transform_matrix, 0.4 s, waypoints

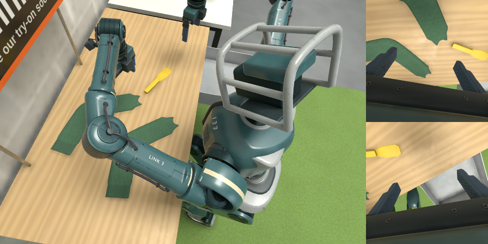R 398 -350 344, 0 0 -100, 0 -100 0, 110. L 480 28 356, 0 0 -100, 0 -100 0, 110. Base. Camera 106 405 1002, 15 -46 -88, -88 -47 9
right matrix: 1.000 0.001 0.000 0.398 0.001 -1.000 0.000 -0.350 0.000 0.000 -1.000 0.344; gripper: 0.110
left matrix: 1.000 0.002 0.001 0.480 0.002 -1.000 0.000 0.028 0.001 0.000 -1.000 0.356; gripper: 0.110
base: 0.000 0.000 0.000

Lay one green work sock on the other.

right gripper: 0.084
left matrix: 0.999 0.048 0.000 0.521 0.048 -0.999 0.000 0.112 0.000 0.000 -1.000 0.313; gripper: 0.084
